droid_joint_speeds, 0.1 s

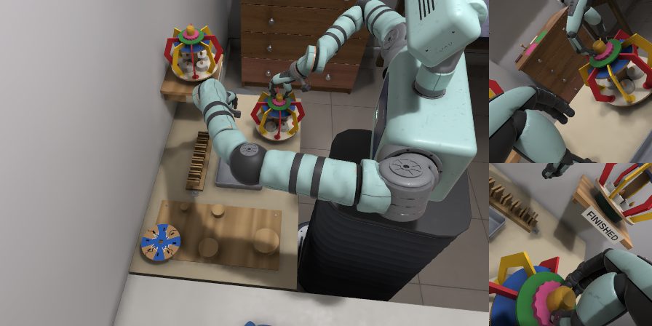R joints 28 75 -46 140 56 -92 107, 369 -263 170, 0 1 -100, 99 -12 0, 20, tips 11 20 104, 18 54 105, 4 52 105. L joints 86 20 -81 62 132 -58 -30, 498 -103 211, -2 -3 -100, 5 100 -3, 61, tips 13 -3 105, 18 -76 105, 3 -76 105. Torso joints 314. Base. Camera 243 674 1082, 15 -56 -81, -97 -25 0

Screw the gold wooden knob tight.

[-0.01, -0.01, 0.01, 0.00, 0.01, -0.04, 0.07, 0.94, 0.013, 0.005, 0.000, 0.000, 0.000, 0.000, 0.000, 0.000, 0.000, 0.00, 0.00, 0.00, 0.00, 0.00, 0.00, 0.00, 0.24, 0.000, 0.000, 0.000, 0.000, 0.000, 0.000, 0.000, 0.000, 0.000, 0.000, 0.000, 0.000, 0.00]
